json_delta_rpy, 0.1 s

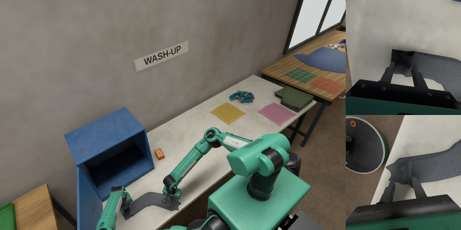R 474 142 52, 0 0 -100, 81 59 0, 44. L 615 421 44, 0 0 -100, 0 -100 0, 44. Base. Camera -91 420 1326, 65 -39 -65, -58 -81 -8

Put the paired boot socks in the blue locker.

{"right": {"position": {"x": -1.0, "y": -10.2, "z": 8.0}}, "left": {"position": {"x": 0.7, "y": -5.5, "z": 9.4}}}
